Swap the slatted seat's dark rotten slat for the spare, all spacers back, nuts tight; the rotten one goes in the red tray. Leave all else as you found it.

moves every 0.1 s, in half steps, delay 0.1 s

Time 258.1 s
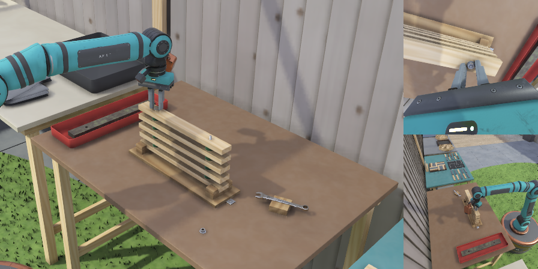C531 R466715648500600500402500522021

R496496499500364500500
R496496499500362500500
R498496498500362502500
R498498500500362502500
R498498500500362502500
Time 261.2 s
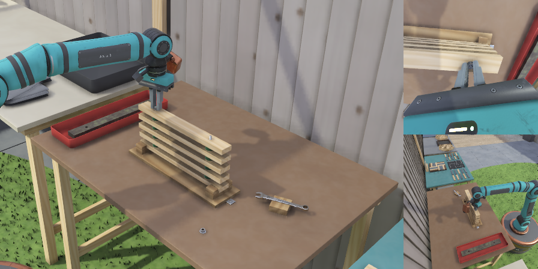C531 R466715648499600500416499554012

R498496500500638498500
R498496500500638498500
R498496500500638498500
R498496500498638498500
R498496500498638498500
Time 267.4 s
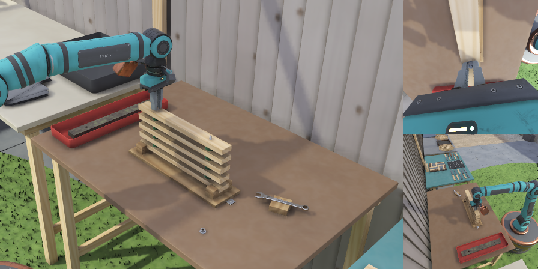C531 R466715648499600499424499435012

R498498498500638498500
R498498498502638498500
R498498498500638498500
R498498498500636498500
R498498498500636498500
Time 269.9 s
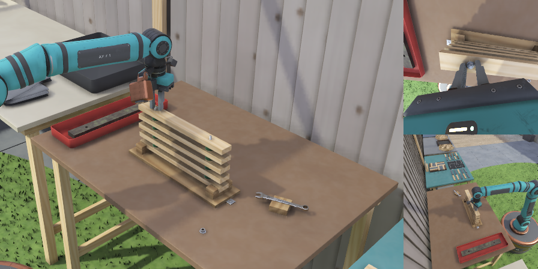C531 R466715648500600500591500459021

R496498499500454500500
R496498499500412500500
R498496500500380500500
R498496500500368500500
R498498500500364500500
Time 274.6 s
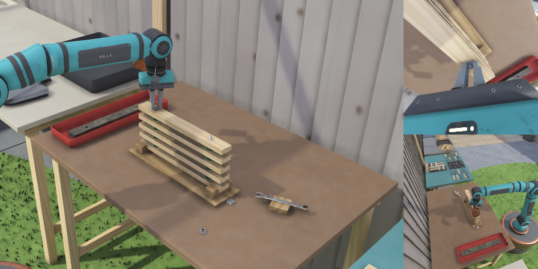C531 R466715648499600499401499483012

R498498500500642498500
R498498500500642498500
R498498500500640498500
R498498500500640498500
R498498500500642498500
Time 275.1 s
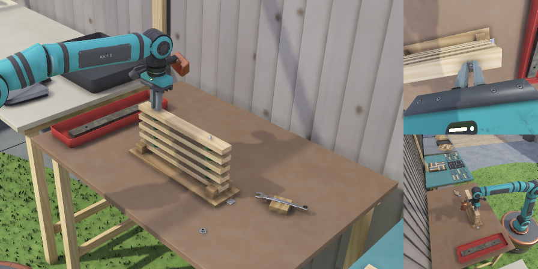C531 R466715648499600500434499575012

R498498500500642498500
R498498500498642498500
R498498500498642498500
R498498500498642498500
R498498500498636500500
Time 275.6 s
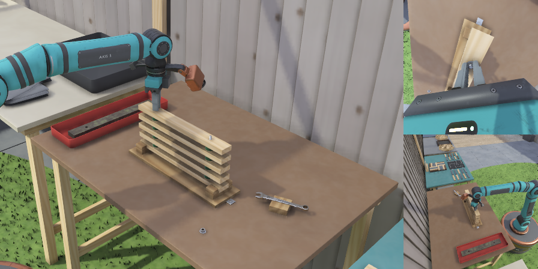C531 R466715648500600500539500592012

R498498500500608500500
R498498500500574500500
R496498501500540500500
hold
hold
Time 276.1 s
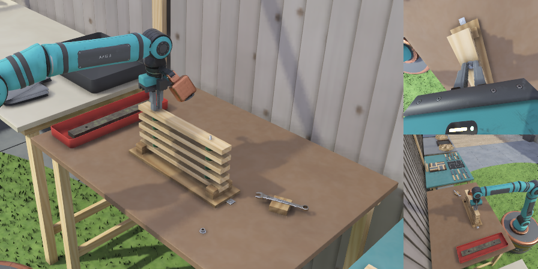C531 R466715648500600500579500561013

hold
hold
R498498500500500500511
hold
hold
hold
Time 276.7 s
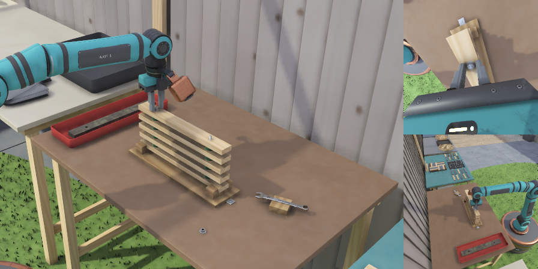C531 R466716649499600500580500560024

hold
hold
R498482498
R499466494
R508456473500492498500
R521458445500478498500
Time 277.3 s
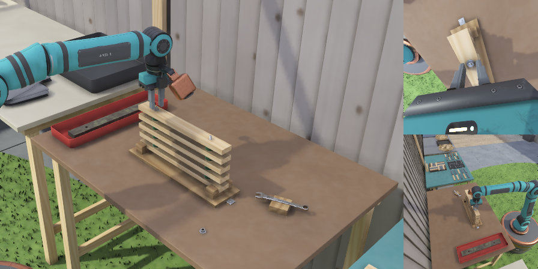C531 R467712647500600500580500561024

R534472412500452500500
R545490389500424500500
R550506378500402500500
R551514374500388500500
R551518372500382498500
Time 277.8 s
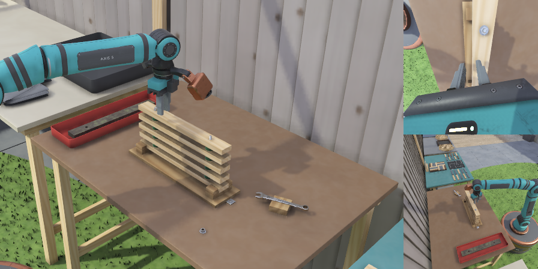C531 R476710626499600500539500592024

R551522372500380498500
R551524372500380498500
R551526374500380500500
R553528373500380500500
R551532374500382500500
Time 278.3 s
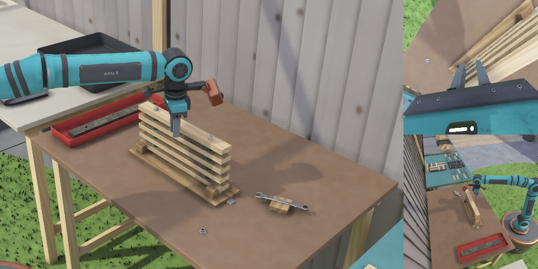C531 R485715603500600500463500593024

R551534376500382500500
R549538376500380500500
R550544378500380498500
R548548380500380500500
R546556382500380500500
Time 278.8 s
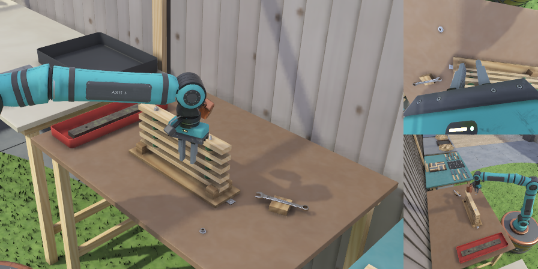C531 R496723577500600500406500533024

R547564386500380500500
R544574393500382500500
R539582402500386498500
R531590421500404500500
R522590442498428500500
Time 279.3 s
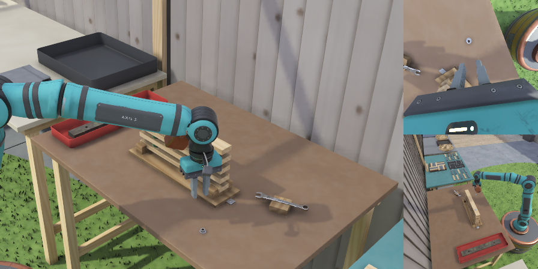C531 R506740553500600501416500446024

R511574466498456500500
R505556481
R501534492500492498500
R497522496
R498514498
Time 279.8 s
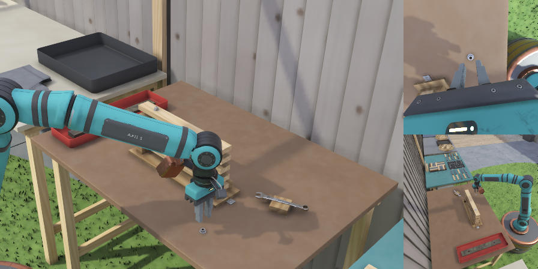C531 R508752548500600500428500431024

R498508500500500500500
hold
R498500500
hold
hold
R498512500
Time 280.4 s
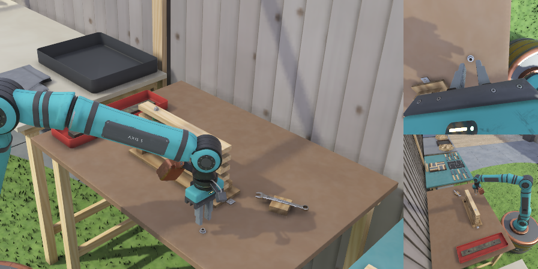C531 R508754548500600500428500430024

R496528501500502500500
R496540503
R498540500500504500500
R498532500
R498522500
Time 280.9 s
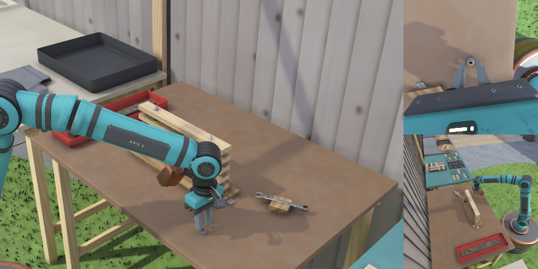C531 R508760549500600500427500431024

R498512500
R498508500
hold
hold
hold
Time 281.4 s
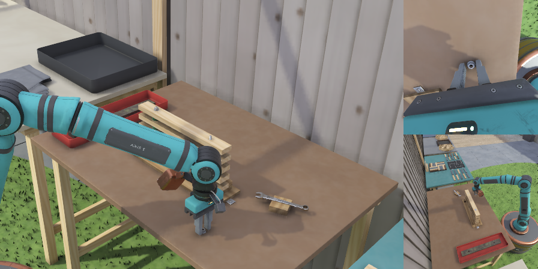C531 R508763549500600500427500432024

hold
R496496499500500500483
hold
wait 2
R498488500
R498472500
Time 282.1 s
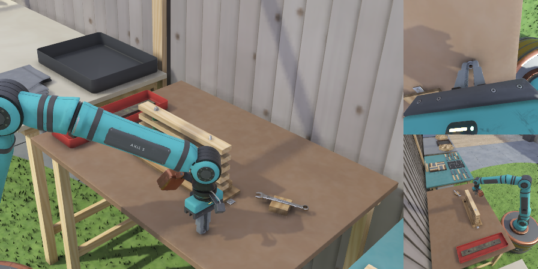C531 R508763549500600500427500432012

R498444502
R499412504
R499384510
R500366516
R500360528
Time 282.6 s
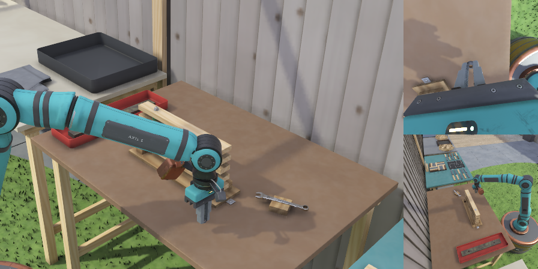C531 R508751549499600500427500432012

R502360540
R502368558
R503378576
R503394594
R505410610
